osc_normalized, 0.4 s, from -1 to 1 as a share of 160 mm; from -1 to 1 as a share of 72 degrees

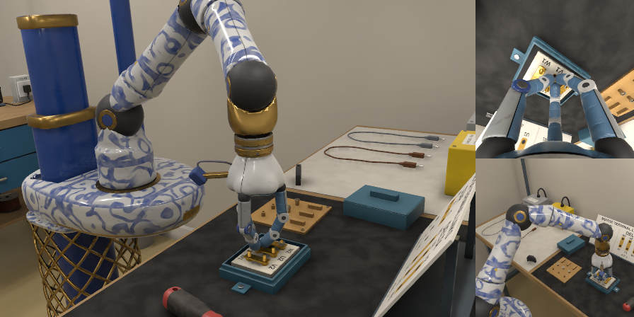R 539 -156 48, 0 0 -100, -9 100 0, 4, tips 0 -10 147, 9 5 147, -9 6 147. Base. Camera 900 -715 402, -55 78 -31, 83 56 -5

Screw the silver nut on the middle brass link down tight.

[-0.001, 0.001, -0.008, -0.002, -0.002, -0.641, 1.00, 0.000, 0.000, 0.000, 0.000, 0.000, 0.000, 0.008, -0.004, 0.000, 0.000, 0.000, 0.000]
